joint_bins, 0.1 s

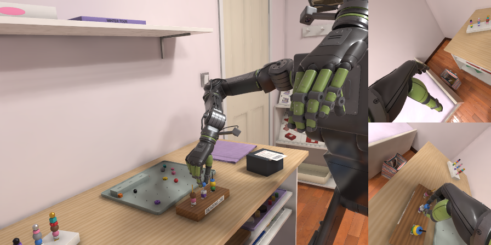R joints 54 73 -79 125 38 -50 52, 415 -255 88, 0 0 -100, 96 27 0, 5, tips 15 32 125, 16 60 126, 6 45 64, -10 42 57, -22 41 52. L joints 81 42 -41 105 60 -110 43, 509 228 403, 0 0 -100, -100 0 0, 96, tips 15 12 123, 21 -106 124, 4 -106 125, -13 -107 122, -28 -104 102. Torso joints 442. Base. Camera 934 502 511, -51 -83 -22, -84 53 -7

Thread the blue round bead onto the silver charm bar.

129 129 129 129 130 127 127 22 128 126 128 128 130 128 128 128 128 128 128 128 128 128 128 128 128 128 128 128 128 128 255 128 128 128 128 128 128 128 128 128 128 128 128 128 128 128 128 128 128 128
